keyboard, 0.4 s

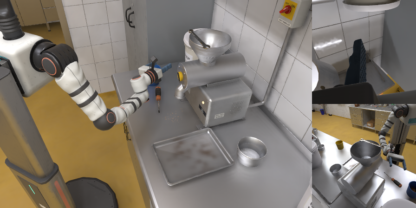R 54 673 1065, 68 2 73, -71 24 66, 96. Camera 1787, -1 66 75, 100 1 0

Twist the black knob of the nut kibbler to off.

> d9 f20 s11 i10 e9 j7
